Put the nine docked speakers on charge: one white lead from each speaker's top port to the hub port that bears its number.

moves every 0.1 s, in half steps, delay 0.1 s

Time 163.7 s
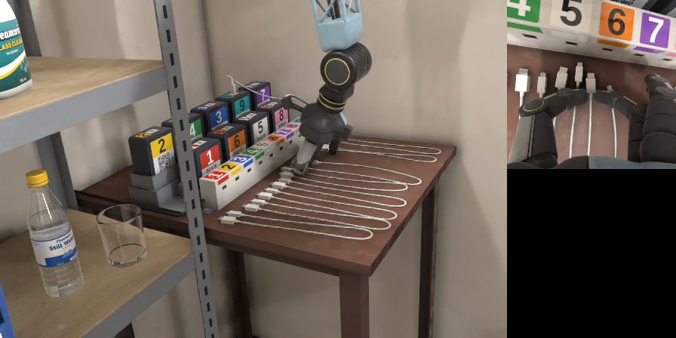C521 R520615543467589532547486587008t500482658i530598675m500514661r470609669e534439512

R506504505503500499500t500517490i500497501r500492505
R514504512506500496500
R525504517r500492505e492508494
R533502523m500473481r500493504e512504513
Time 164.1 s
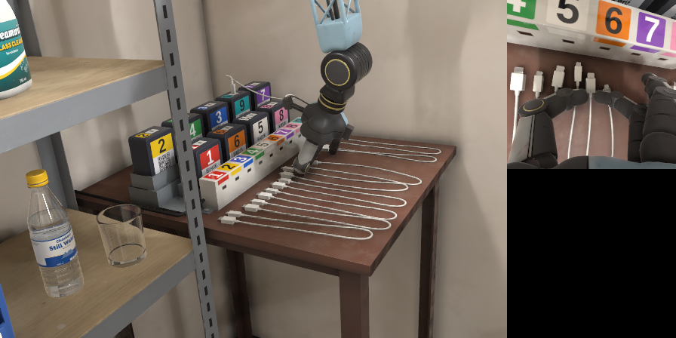C521 R522615544469589535547482587008t500482658i530594676m500514661r470603673e531439509

R527492518e521492520
R516482508498502499500
R501470503491504491500
R496462504485506481500t500515491i500499501m500477485r500498501
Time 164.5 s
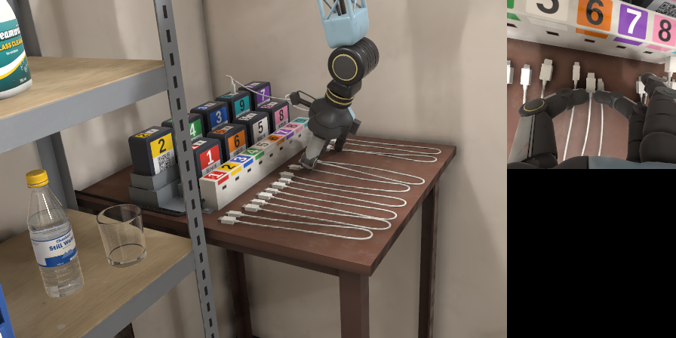C521 R525613547470589534547483586008t500482659i530594676m500513661r470598675e533438511

R489456513480508472500t500512493i500497501m500482489r500498501
R487458513476508468500t500513492i500499501m500479488
R480458517474508467500t500515491m500477486r500499500
R480462522476508468500t500517490i500501499m500475484
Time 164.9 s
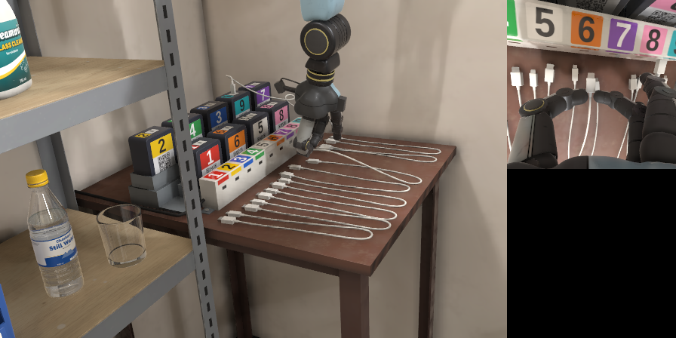C521 R524605548489597522549486586008t500482659i530593677m500513661r470596676e535426510

R478464522476508468500t500518488i500501499m500473481
R473470522476508468500r500499500
R469478522479508474500
R470486521485506481500
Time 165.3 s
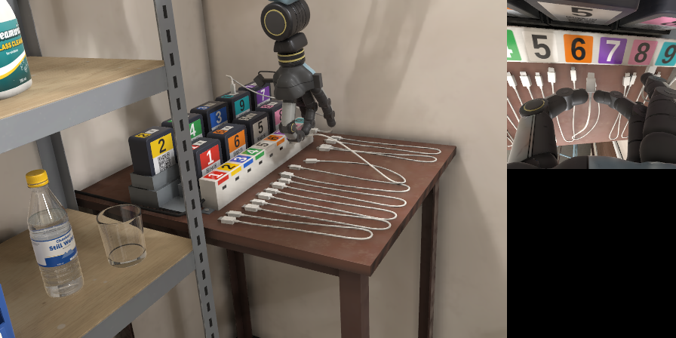C521 R519598553513599505552489585008t500482659i530594676m500513661r470595676e538424511

R474490516492502494500t500517489m500474482r500499500
R478488513498498504500t500515491m500477485
R483490512503498513500t500512493i500497501m500482489r500496501
R483492512504500515500t500509494m500486491r500497501
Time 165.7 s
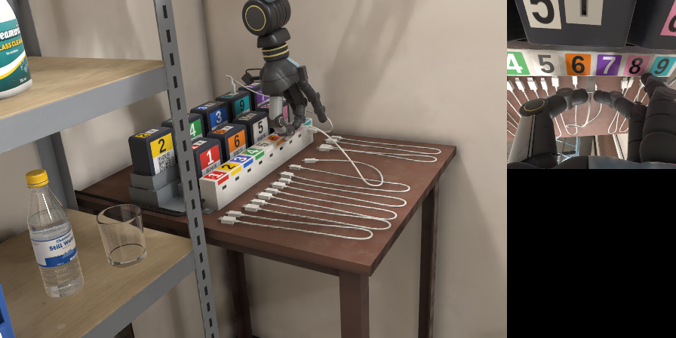C521 R514596556513599502552491585008t500482659i530594676m500513661r470593677e539425513

R487496509504500513500i500499501r500499501
R490498506504498511500i500501500r500502500
R494500504504500506500
R499500502503500504500
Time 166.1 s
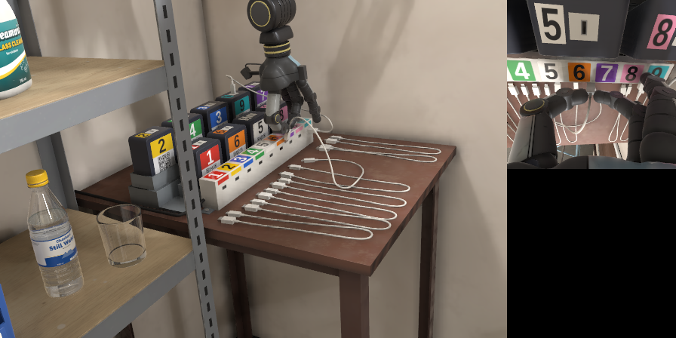C521 R512595557506600504552493585008t500482659i530593677m500513661r470593677e542423514

R511498496
R524498492503500504500
R531498491510500512500
R532498494519498521500i500501499m500486492r500501499
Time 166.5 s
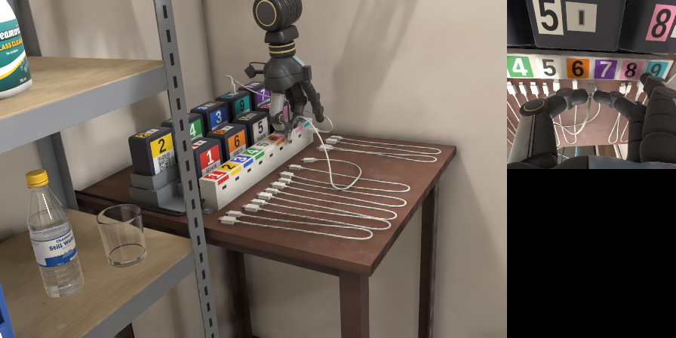C521 R515595556502600508552492585008t500482659i530593677m500513661r470594677e543421514

R530498497526496524500
R530500499527496527500t500511493m500483490
R528502503526496529500t500511494m500484491r500499500e500498500
R530504506524496528500
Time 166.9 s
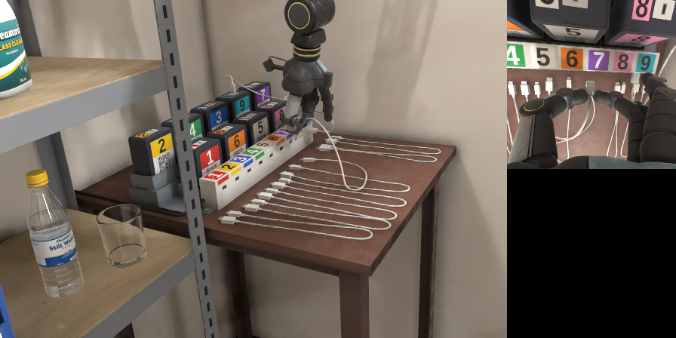C521 R520595556486596523552487585008t500482659i530594676m500513661r470594676e544417513

R530504508523496529500t500512493m500482489r500500501
R529506510522496531500t500514491m500479487r500501500
R530506511521496530500t500515490m500477485
R530508511521494530500t500517489i500501500m500475483
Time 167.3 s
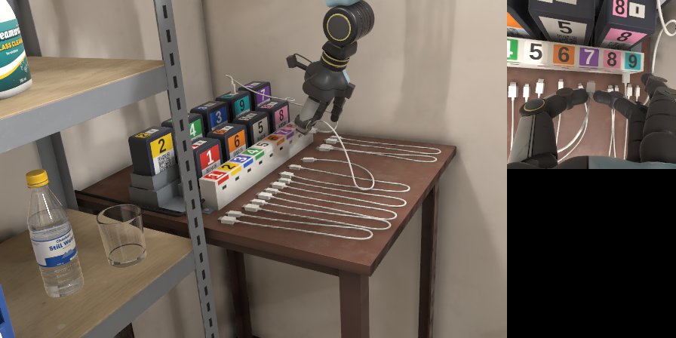C521 R526595559464585538552485584008t500482659i530594676m500513661r470594677e548422519

R528508512520494532500t500519488m500473481
R529510510519494534500
R529512510516496535500m500472481e562572555
R527514509515496537500e564580552
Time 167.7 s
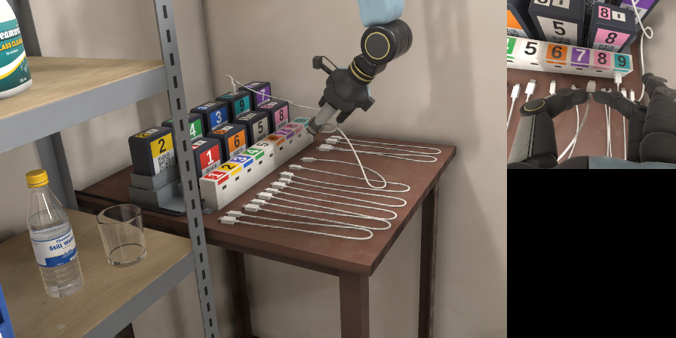C521 R531596561448572545552485584007t500482660i530595676m500513661r470594677e556430527

R523518507515496537500
R521522506513496538500
R518526504513496538500
R516528504511496537500
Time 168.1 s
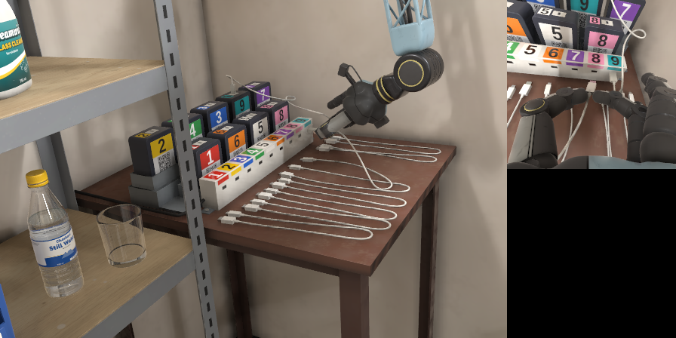C521 R535599562431553550553490584007t500482661i530595676m500512661r470594677e568446536

R515530501509496531500t500521486
R515528501507498526500
R510520498
R503510499t500519487i500499501m500474483
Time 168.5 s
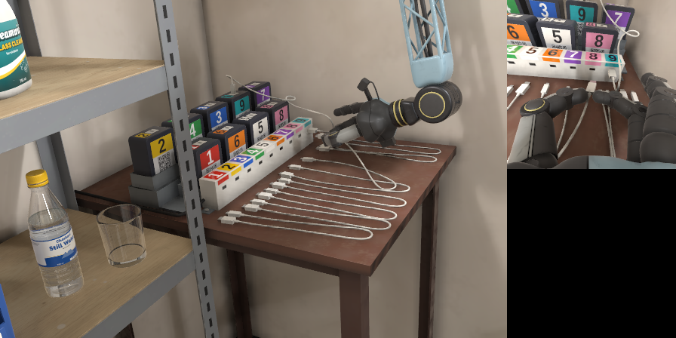C521 R538605562421535551553496585007t500482661i530595676m500512661r470594677e580465541

R500502500502500501500t500517489i500498501m500478487r500499500
Rt500514491i500497501m500483490r500497501
R500500500t500512492m500485492r500498501
Ri500500499r500501500
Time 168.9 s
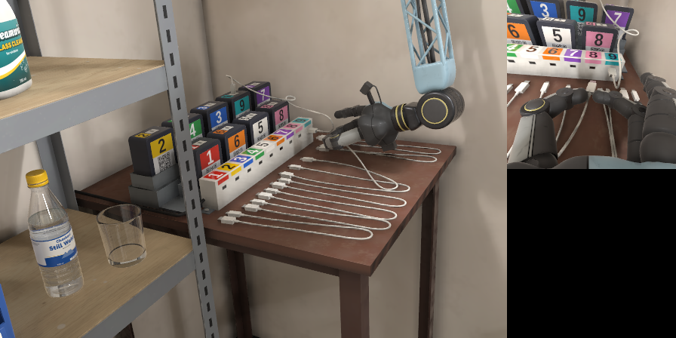C521 R538605562421534551553495585007t500482661i530593677m500512661r470592677e581468541

Ri500514493r500514493
Ri500516492r500515492
Ri500515492r500515492
Ri500515491r500515491
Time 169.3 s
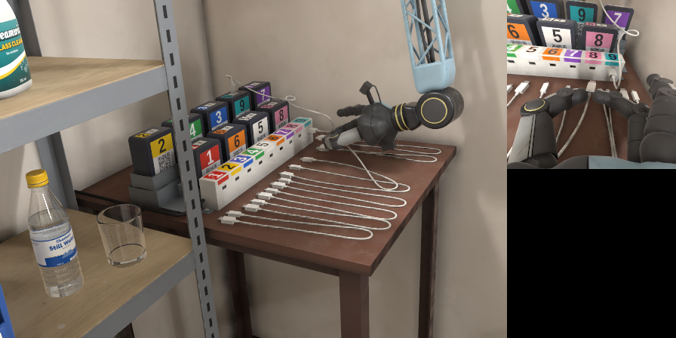C521 R538605562421534551553495585007t500482661i530606670m500512661r470606670e581468541

Ri500514490r500514490
Ri500513490r500514489
Ri500511491r500512490
Ri500507495r500508494
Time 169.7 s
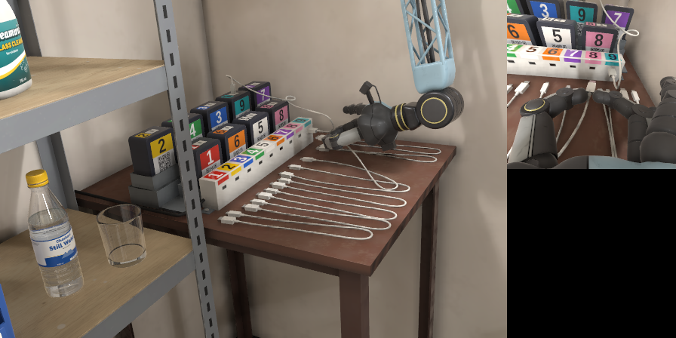C521 R538605562421534551553495585007t500482661i530620660m500512661r470620660e581468541

hold
hold
R487502512502490505500
R475506523504480509500
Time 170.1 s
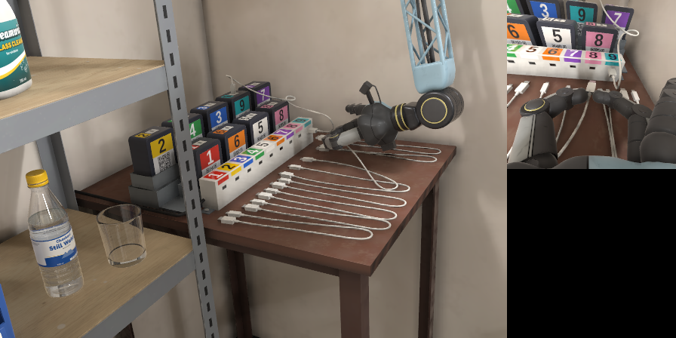C521 R537605563420533549551496586007t500482661i530624658m500512661r470624657e581468541

R468508529505478512500
R470508525504482509500
R475504519504490506500
R479502514
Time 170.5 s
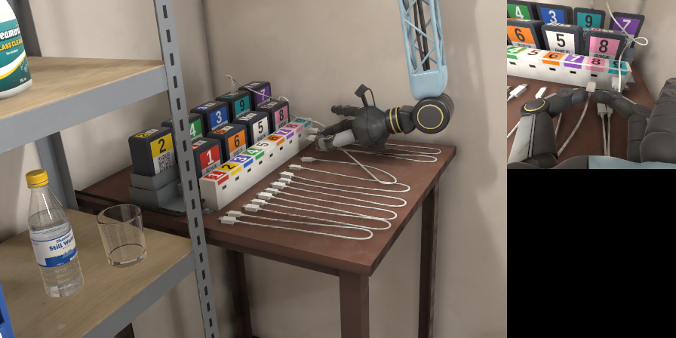C521 R531606568412526540540495591007t500482661i530624658m500512661r470624657e581473540

R487502509
hold
R500500500
hold
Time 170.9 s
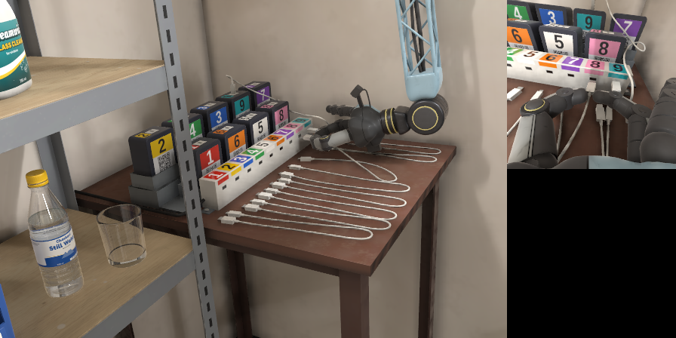C521 R529607569412526540540495591007t500482661i530624658m500512661r470624657e581474540

hold
R495500502
R491500504
R491500504
R491500504
R491500504
